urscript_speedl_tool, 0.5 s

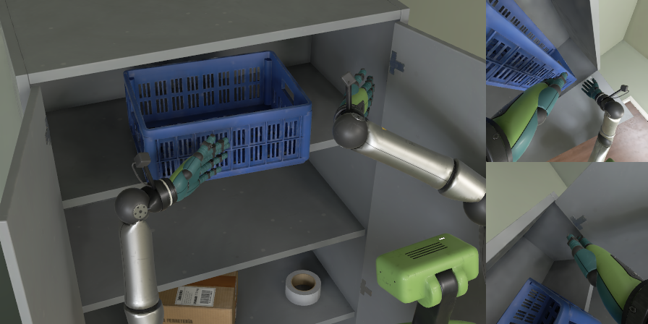R 204 813 1438, -52 21 83, 85 4 53, 30, tips 55 104 74, 27 143 96, 4 153 102, -18 145 97, -40 123 85. L -25 872 1206, 100 -2 -3, -3 1 -100, 28, tips 56 -104 75, 26 -140 101, 5 -153 102, -18 -145 97, -40 -123 85. Camera 1357, 0 58 82, 100 0 0

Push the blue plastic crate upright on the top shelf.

speedl(in_tool([-0.006, -0.014, -0.028, -0.01, 0.01, 0.00]), a=5) # right
rq_move(176) # right
set_thumb([0.000, 0.000, 0.000]) # right
set_index([0.000, 0.000, 0.000]) # right
set_middle([0.000, 0.000, 0.000]) # right
set_ring([0.000, 0.000, 0.000]) # right
set_little([0.000, 0.000, 0.000]) # right
speedl(in_tool([-0.047, -0.014, 0.039, -0.10, -0.03, -0.01]), a=5) # left
rq_move(179) # left
set_thumb([0.000, 0.000, 0.000]) # left
set_index([0.000, 0.000, 0.000]) # left
set_middle([0.000, 0.000, 0.000]) # left
set_ring([0.000, 0.000, 0.000]) # left
set_little([0.000, 0.000, 0.000]) # left
